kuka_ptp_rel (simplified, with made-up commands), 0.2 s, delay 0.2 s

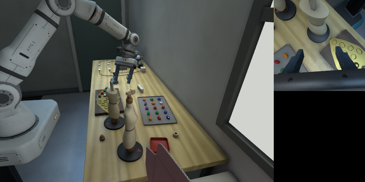R joints -30 36 87 -13 83 -23, 517 212 214, -26 -41 -87, -85 53 0, 69. Torso joints 560. Base. Camera 490 -572 562, 12 88 -47, 99 -13 1

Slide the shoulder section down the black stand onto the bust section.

PTP_REL {A1 -1.84, A2 0.30, A3 0.32, A4 -2.43, A5 -2.16, A6 -4.97}
